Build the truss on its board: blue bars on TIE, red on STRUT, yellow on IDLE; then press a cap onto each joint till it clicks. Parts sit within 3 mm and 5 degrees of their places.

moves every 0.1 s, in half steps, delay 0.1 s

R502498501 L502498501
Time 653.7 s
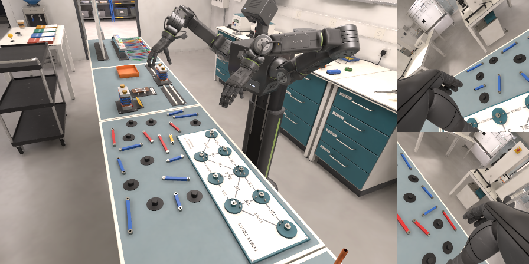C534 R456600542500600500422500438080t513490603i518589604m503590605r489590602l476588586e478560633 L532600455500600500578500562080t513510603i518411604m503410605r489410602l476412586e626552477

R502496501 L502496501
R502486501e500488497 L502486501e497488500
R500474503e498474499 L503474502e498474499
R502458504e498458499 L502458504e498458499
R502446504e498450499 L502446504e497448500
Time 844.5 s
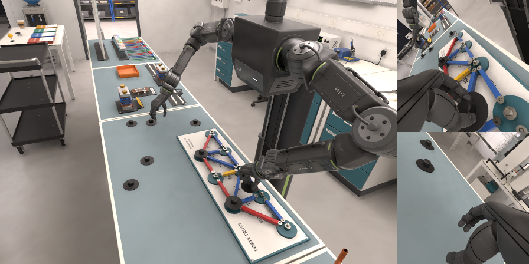C534 R450666536501600499422500437043t513511605i520567606m506567606r492534555l482533550e503574596 L554666416500600501548500412016t513478604i520449606m506449606r492466549l482466544e599569359

R434530570 L547526500
R457540544 L522522499
R477540523
R492528510502500501500 L503504499501500498500r500499499
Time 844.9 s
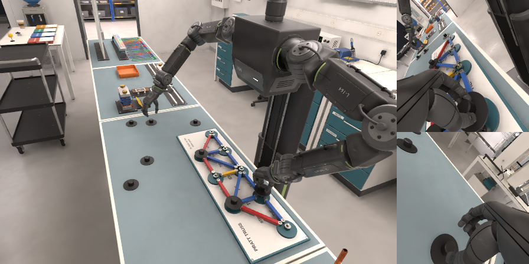C534 R438670548501600499422500437043t513511605i520567606m506567606r492534555l482533550e500575593 L564670416501600501548500412016t513478604i520449606m506449606r492465548l482465543e602568360

L502500501
hold
hold
hold
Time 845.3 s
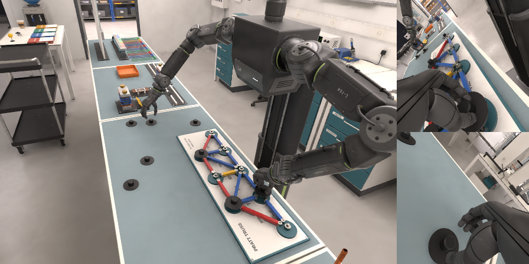C534 R437674550500600500422500437043t513511605i520567606m506567606r492534555l482533550e499578592 L564670416501600501548500412016t513478604i520449606m506449606r492464547l482465543e602568360

L500502500
L497504501497500501500
L499506502
L502508501
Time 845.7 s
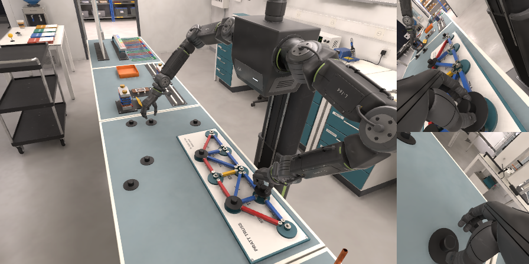C534 R436674550500600500422501437043t513511605i520567606m506567606r492534555l482533550e499578592 L564671416501600501548500412016t513478604i520449606m506449606r492464547l482465543e602569360

L503512499
L503516499
L502522501
L502524501
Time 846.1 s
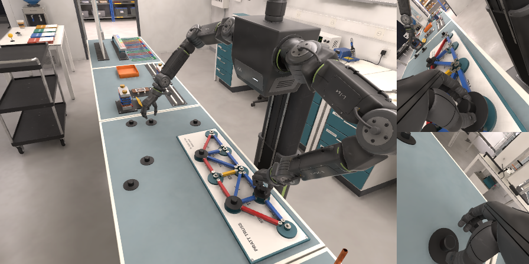C534 R437674550500600500422501437043t513511605i520567606m506567606r492534555l482533550e499578592 L564673416501600500548500412016t513478604i520449606m506449606r492464547l482465543e600570359

L502524501
L503522499
L503524497
L503522497
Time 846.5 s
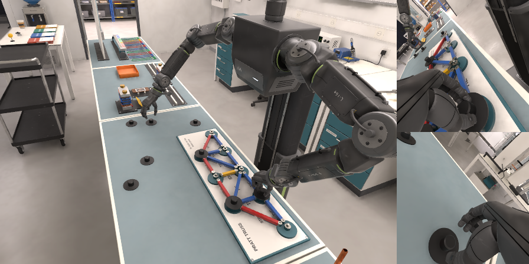C534 R437674550500600500422500437043t513511605i520567606m506567606r492534555l482533550e499578592 L564674417501600500548500412016t512480604i519451605m505451605r492464547l482465543e599572359

L504516495
L504508495
L504500495
L503494497
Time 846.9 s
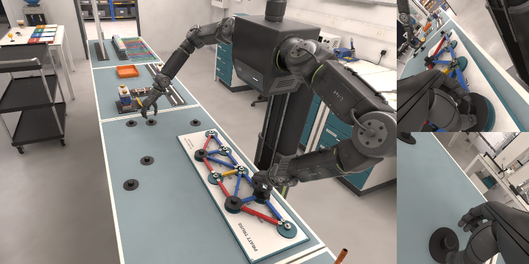C534 R437674550501600500422500437043t513511605i520567606m506567606r492534555l482533550e499578592 L563674417501600500548499412016t512480604i519451605m505451605r492464547l482465543e599572360

L503494497
hold
Lt501482495i498511496m499511495
hold
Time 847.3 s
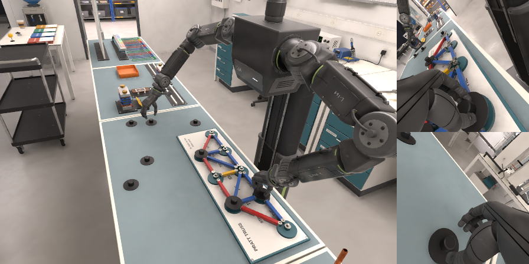C534 R436674550501600500422501437043t513511605i520567606m506567606r492534555l482533550e499578592 L564674416501600500548500412016t513478604i520449606m506449606r492464547l482465543e600571359

hold
R504518499t500505500i500495500m500495500 Lt501491498i499506498m500506498
R504536499499500502500 L502498501t500499500i500499500m501500500
R504546499t500505500i500494500m500494500 Lt500501500m500499500
R503540499t500504500i500493500m500494500 Lt500501500i500498500m500498500
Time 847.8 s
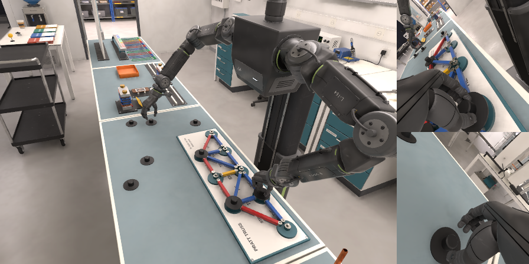C534 R437675550501600500422500438039t513513605i520565606m506565606r492534555l482533550e498579591 L564674416501600500548500412017t513479605i520449606m505449606r492464547l482465543e600571359

R502524501t500504500i500493500m500494500 Lt500502500i500498500m500498500
Rt500504500i500493500m500494500 L502494501t500502500i500497500m500497500
R501502503t500504500i500493500m500494500 L497476501t500508499i500490499m500490499r500500502l500500502
Rt500505500i500493500m500494500 L487460506500498500500t500511499i500486499m500487499r500501503l500501502
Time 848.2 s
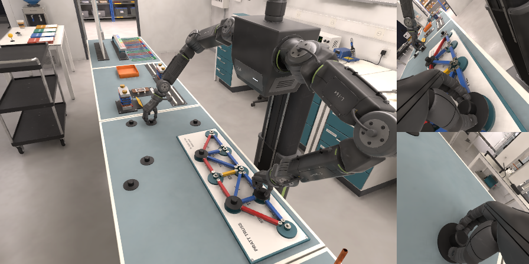C534 R437682550500600500422500437025t513519605i520556606m505556606r492534555l482533550e498583589 L564674416501600500548500412023t513481605i520446606m505446606r492464547l482465543e600571359

Rt500505500i500493500m500494500 L456454520499494502500t500507500i500489499r500502506l500502505
R502496501t499500500i500498499m500494500 L421462537500490500500t500502500i500494500l500501503
R502480501t500508498i499495498m500497498 L391478550500488500500r500500503
R503458499t501516496i499492497m499495497r500500498l501500498 L377490553500486500500r500500503l501500501
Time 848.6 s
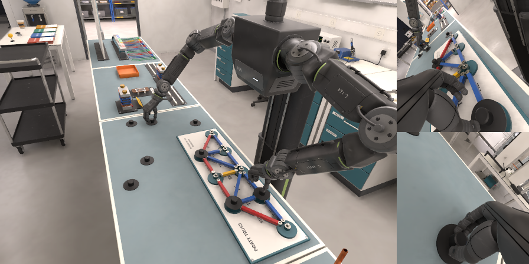C534 R437682550500600500422500438019t513520605i520551607m506552606r492534555l482533550e498584589 L560668418501600500550499413043t513490604i520434605m505434605r492466551l482467546e600570359

R514428490t502522493i499490497m499493496 L374496555499486502500l501500503
R533412478r500500497 L374498555501484503500l500500501
R566426460t503520494i498489496m500491496l500500498 L375498557501482503500l500500501
R591452441r500500498 L375498557501482503500l500500501
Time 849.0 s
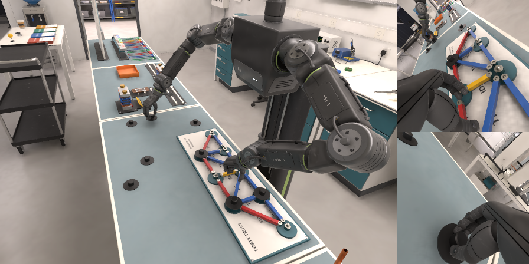C534 R439672548500600500422500437016t512522604i521551606m505551606r492534553l483533548e500576593 L535666428501600500557499418043t513489604i520433605m505433605r492466555l482467549e586582360

R609478429r500500498l500500498 L375498557499482502500
R612492426498500499500 L374500554499482502500
R612496426i497489496r500500498l500501498 L374500554499482502500
R612498426 L374500554499482502500
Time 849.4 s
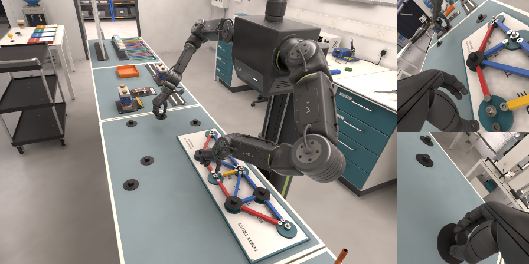C534 R453666539500600501422500437016t512522604i521550606m506551606r492534551l482533546e505572597 L516666437501600500565499424043t513489604i520433605m505433605r492466555l482467550e569593365

R614498426r500500498l500501498 L373498556499482502500
R614498426498500499500 L373498556499482502500
R613498428 L376498555499484502500
R614500426t503519494r499501499l500501499 L376498555499484502500
